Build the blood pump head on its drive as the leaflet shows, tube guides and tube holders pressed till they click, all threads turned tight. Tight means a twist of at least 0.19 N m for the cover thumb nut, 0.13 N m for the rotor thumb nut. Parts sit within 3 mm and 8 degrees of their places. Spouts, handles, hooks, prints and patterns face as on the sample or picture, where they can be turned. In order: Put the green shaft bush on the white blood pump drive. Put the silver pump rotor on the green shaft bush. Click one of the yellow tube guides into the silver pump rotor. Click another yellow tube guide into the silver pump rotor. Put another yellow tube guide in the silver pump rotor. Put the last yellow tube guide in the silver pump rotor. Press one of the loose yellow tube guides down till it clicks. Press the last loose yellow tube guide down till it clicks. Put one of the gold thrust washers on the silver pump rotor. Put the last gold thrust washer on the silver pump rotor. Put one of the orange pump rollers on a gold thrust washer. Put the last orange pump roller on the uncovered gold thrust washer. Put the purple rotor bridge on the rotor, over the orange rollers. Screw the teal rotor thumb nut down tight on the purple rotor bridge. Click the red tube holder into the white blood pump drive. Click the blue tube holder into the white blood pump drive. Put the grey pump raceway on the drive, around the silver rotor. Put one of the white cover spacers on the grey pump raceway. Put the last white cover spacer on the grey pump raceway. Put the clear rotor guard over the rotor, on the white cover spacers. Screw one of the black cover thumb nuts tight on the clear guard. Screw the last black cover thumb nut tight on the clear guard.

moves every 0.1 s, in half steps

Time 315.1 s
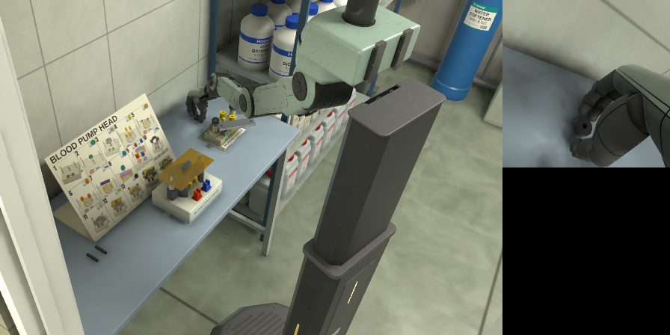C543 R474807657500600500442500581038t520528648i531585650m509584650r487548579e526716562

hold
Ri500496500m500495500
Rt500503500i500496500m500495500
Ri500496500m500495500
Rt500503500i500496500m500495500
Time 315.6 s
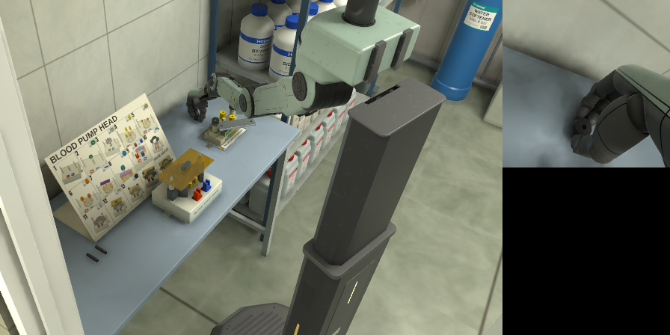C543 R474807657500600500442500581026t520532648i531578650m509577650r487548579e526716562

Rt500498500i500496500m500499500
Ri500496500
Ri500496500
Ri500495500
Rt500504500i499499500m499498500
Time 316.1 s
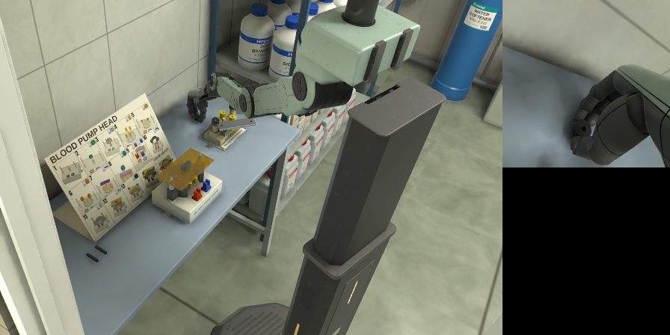C543 R474807657500600500442500581026t520530648i531573650m509576650r487548579e526716562

Rt500508499i499499499m499496499r500500497
Ri499500499
R500496500i500497499m500496499r500500496
R498476499t501507499i500495499r500500497
R500456494500498500500t501508499r500500497
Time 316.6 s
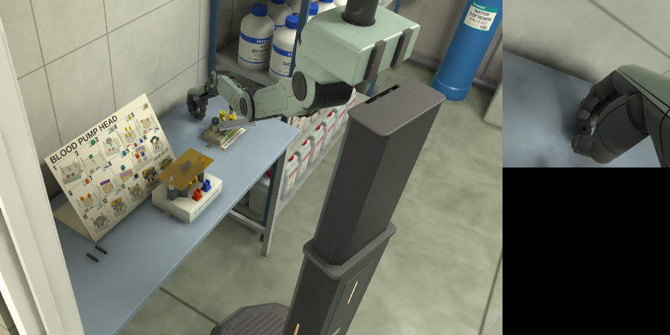C543 R474804656500600500442500581023t519532649i531573650m508574650r487549574e526718560

R500450482500490500500t501510498i499495499m500495498r500500497
R502450470500484500500t501511497i499495498r500501497
R502452463500482500500t502513497i498493498m500494497r500501497
R501450452500474500500r500501497
R502448439500468500500r500501497
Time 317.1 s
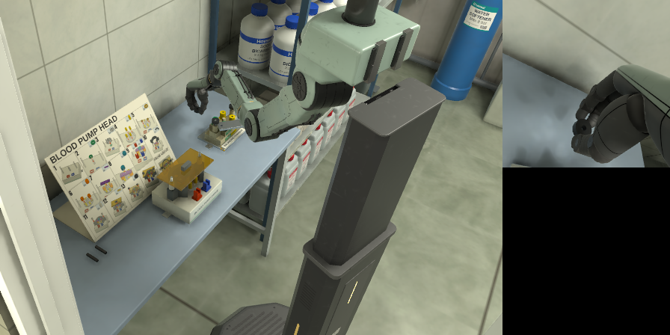C543 R474789646500600501428499569022t519533649i530573650m508573650r487550570e531730549

R501450428497464500500r500501498
R502452420497462500500
R502456420497462500500r500501499
R501460418497462500500
R501462418497462500500
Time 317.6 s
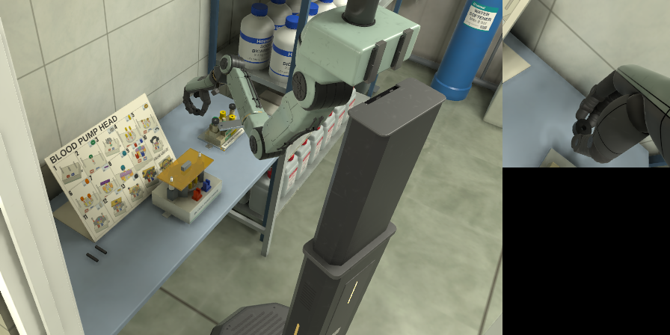C543 R475776624499600502408499539022t520533649i530573650m508573649r486551567e536738539

R501464415497462500500
R502466413497462500500
R502468413497462500500
R500470413497462500500
R501472412496462499500
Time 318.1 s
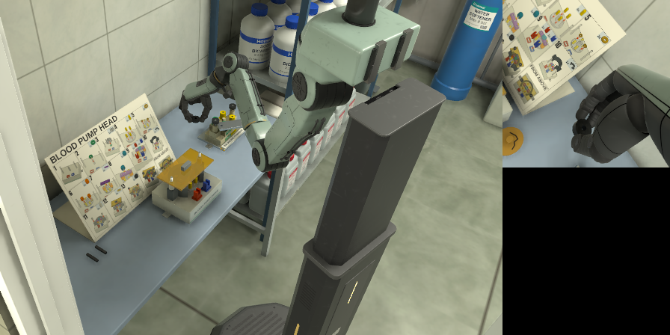C543 R476767600499600502400498505022t520533649i530573650m508573649r486551567e538742530

R501474412496462499500
R499476411497464500500
R501480409497464500500
R502486410497466500500
R501496425497476500500
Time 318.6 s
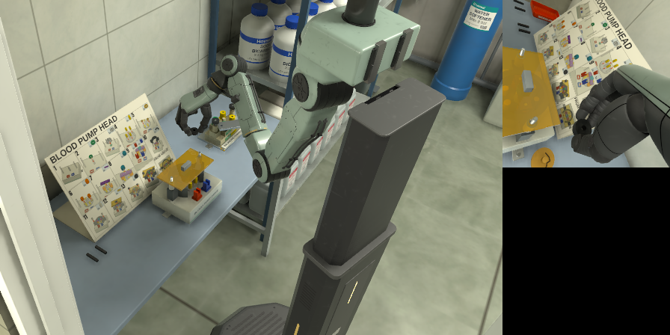C543 R476762575498600501404499472022t520533649i530573650m508573649r486551567e539746522

R501508443497488500500
R499510467496494499500t501511497i500494498m500496498
Rt501508498i500496498m500497499
R500502500
Ri499496499
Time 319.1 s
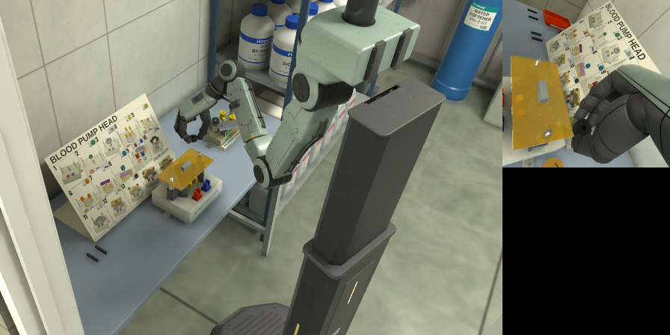C543 R476763569499600499405498469022t519533648i531573649m508574650r486551567e540747518

hold
R500500500 B494500500
B482500500
B474500500
B476500500
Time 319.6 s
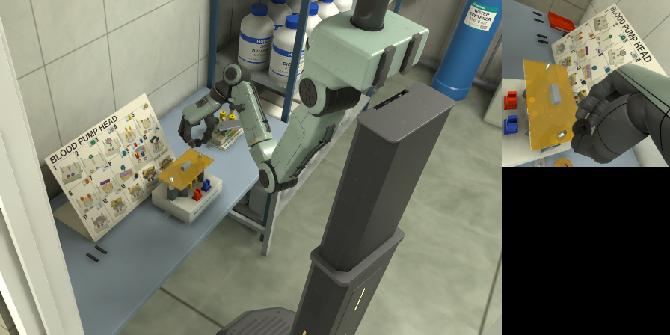C543 R482763563499600499405498469022t519533648i531574650m508574650r486551567e544747513

B486500500
hold
hold
hold
hold
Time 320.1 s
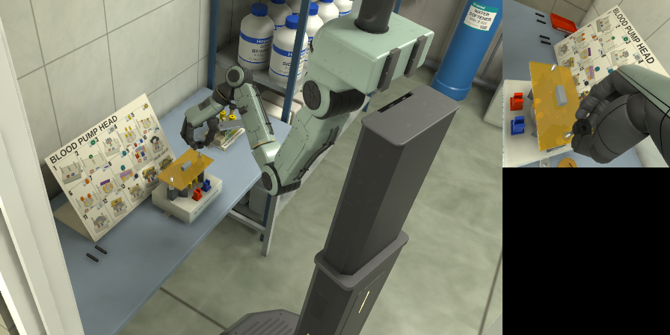C543 R482764562499600499405499469022t519533648i531574650m508574650r486551567e547747510

hold
hold
hold
hold
hold
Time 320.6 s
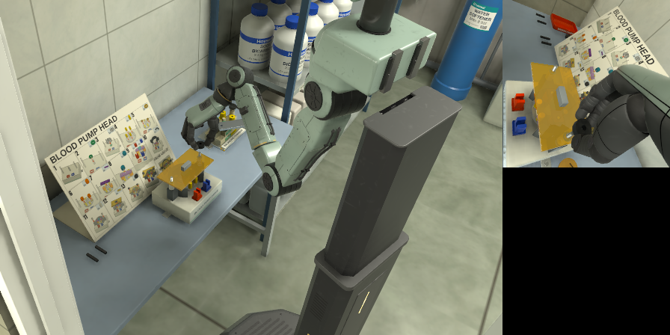C543 R483763562499600499405498469022t519533648i531574650m508574650r486551567e547747510

R503510497
R503518497
R501514498
hold
hold
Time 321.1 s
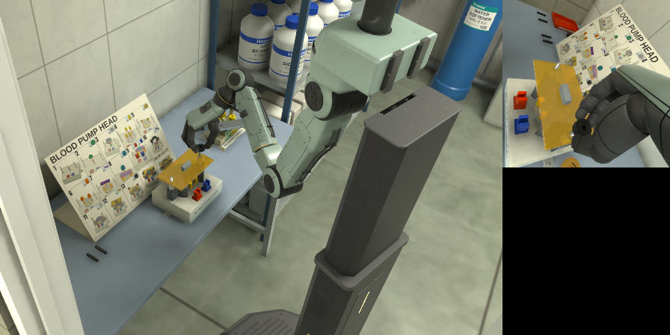C543 R483766562499600499405498469022t519533648i531574650m508574650r486551567e548748509

hold
hold
hold
R499502502502500501500
R496504502500500503500
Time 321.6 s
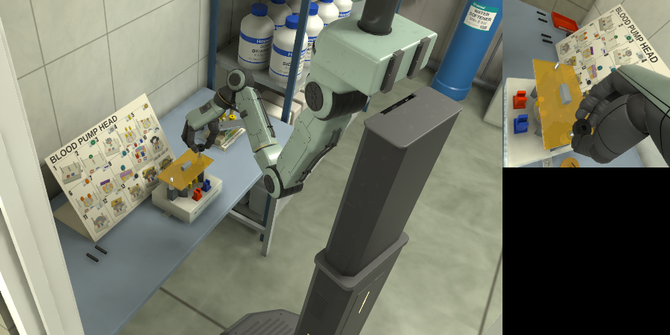C543 R483766562498600500405498469022t519533648i531574650m508574650r486551567e548748509

R496506502
R499508502
R500508500
R501508498
R501510498
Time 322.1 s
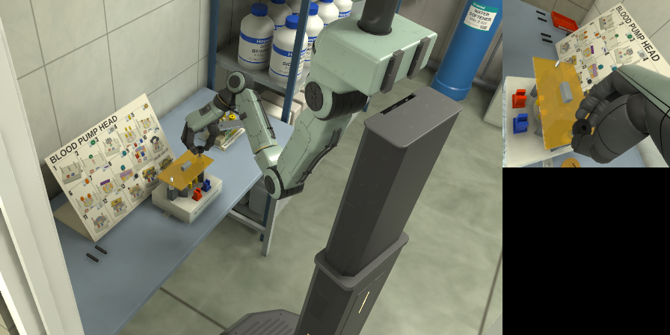C543 R483769562497600499405497469022t519533648i531574650m508574650r486551567e548748508

R500510500
hold
hold
hold
R500504500
R500506500
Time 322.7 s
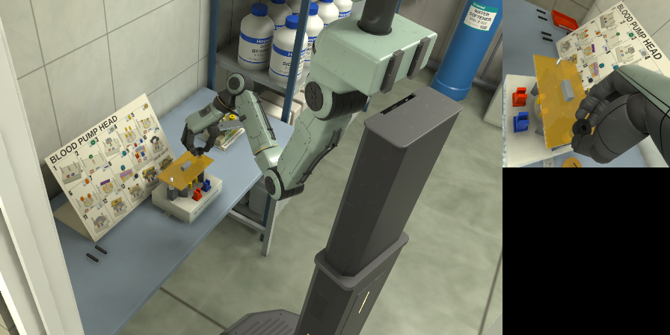C543 R482770562497600499405497469022t519533648i531574650m508574650r486551567e548748508

R500508500
R500510500
hold
hold
R496504499t501507499i499496499
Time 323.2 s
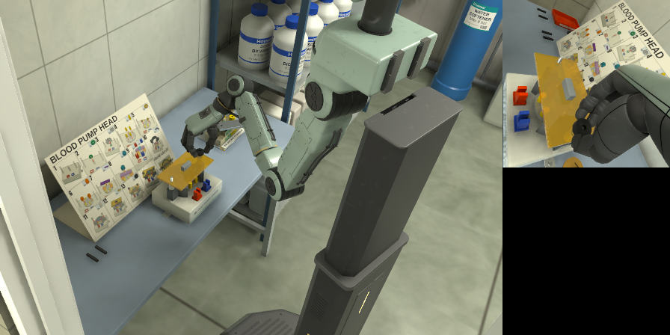C543 R482771562497600499405497469022t520533648i531574650m508574650r486551567e549748507

R490506494500500503500t500502500i500499500m500499500
R490504481499500507500t500501500i500501500m500501500
R487504468496500507500t500501499
R476502467498500506500i500503500m500503500
R464500475498500506500t501505499
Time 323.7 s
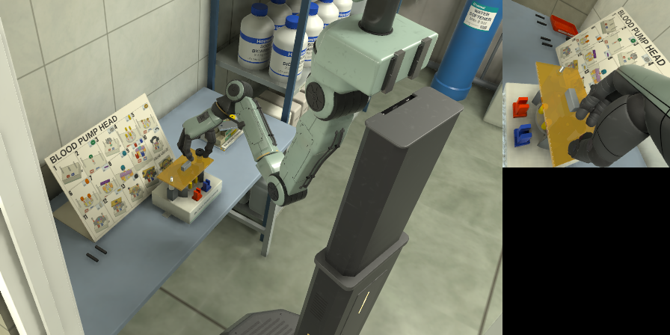C543 R479772556493600498405493469031t522524649i530572649m508575650r486551567e550749503

R457500492499500504500t500505499i500504500m500504500
R457502508t496503499i501515502m500507500r500499503
R465502523i502523504r500498507
R478502536t488502499r500497508
R500500544t486497500i500502500r500498507
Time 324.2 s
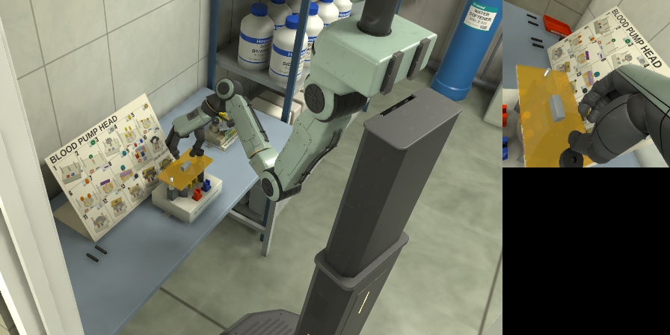C543 R471771559492600498405492470030t523536647i531587650m508583650r487548575e546748507

R523502541t486492501i500497500r500500505
R541502526t492488502i500496500
R546502505t497488502r500500502
R534498484t503496501
R522498471t506502500
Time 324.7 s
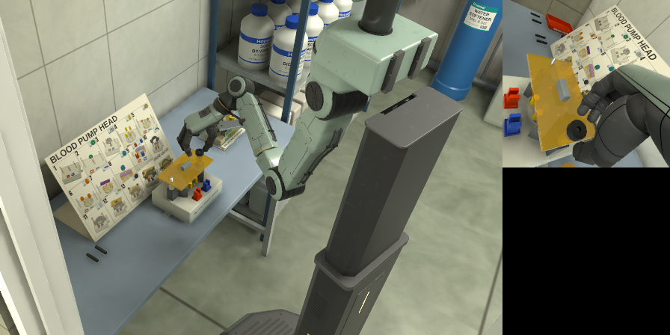C543 R481771562491600498405491469040t515524649i531583650m508583650r487548579e549748507

R505500465t506504500
R490502468t504505500
R476502472t503506500
R463500482t502508500
R455502494t500511499
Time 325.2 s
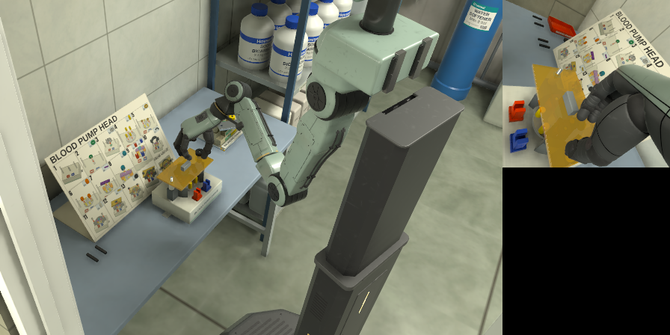C543 R477771556492600498405492470035t526523650i529571647m508583650r487548579e550749503

R454502508t496513498i502512502
R465502523t492511498i502514503
R488500539t491505498i500503500
R512500542t493500500i500499500
R528500532t495496500i500497499
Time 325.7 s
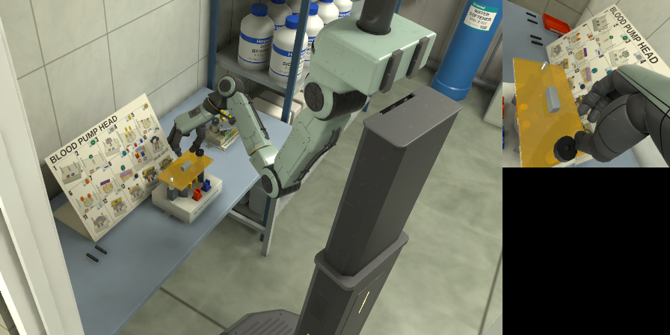C543 R473772563492600498405491469025t517539646i531584650m508583650r487548579e546747509

R537500515t498493502i500498500
R538500498t500490502
R533502483t503490502
R524502471t507492502
R508500462t508496501
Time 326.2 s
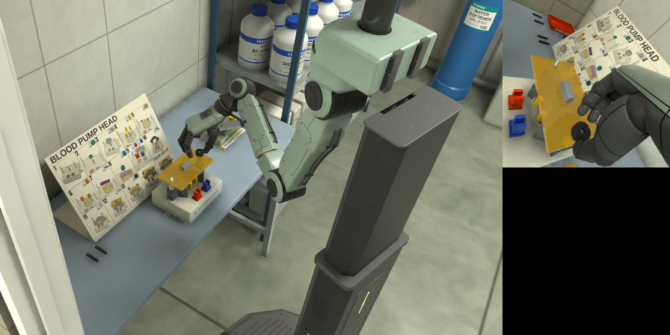C543 R481772561491600498405491469037t514527649i531583650m508583650r487548579e550749506

R488500461t508500500
R469500471
R462500483t503505499
R472502490t500507499i502509502
Rt496505499i502514503
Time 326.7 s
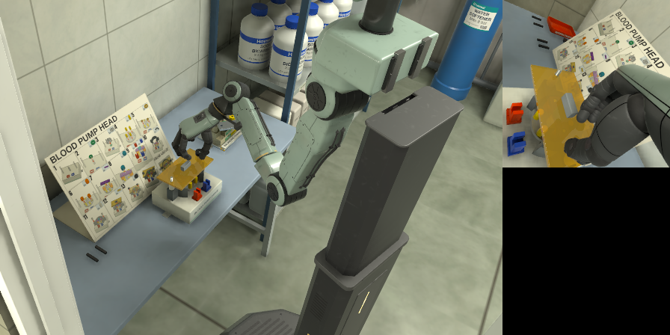C543 R477771556492600498405491470033t526524649i529569646m508583650r487548579e549749503

R488502493t494503499i502514503
Rt494507499i502512503m500498499r500500499
Rt494512498i502510503m500495499r500500497
R482502503t494515497i502509503m500494498r500500496
R470502514t493501501i502511504m500502501r500500502
